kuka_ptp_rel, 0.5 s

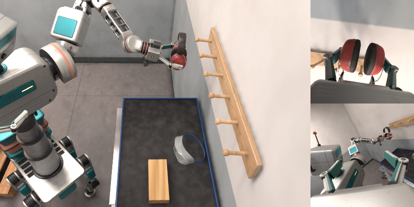R joints 78 20 -17 96 -80 98 -30, 389 -66 562, -38 92 -8, 89 34 -30, 144. L joints 26 134 -41 128 35 -51 -56, 470 725 338, 75 62 -24, -62 78 7, 125. Torso joints 359. Camera 1057 -144 1133, -44 51 -74, 73 68 4

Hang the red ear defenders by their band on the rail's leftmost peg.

R: PTP_REL {A1 0.05, A2 -0.02, A3 -0.02, A4 -0.06, A5 -0.01, A6 0.01, A7 0.00}
R: GRIP(144.0)
L: PTP_REL {A1 -2.07, A2 -0.48, A3 2.72, A4 -1.75, A5 4.98, A6 -2.00, A7 0.32}
L: GRIP(115.4)
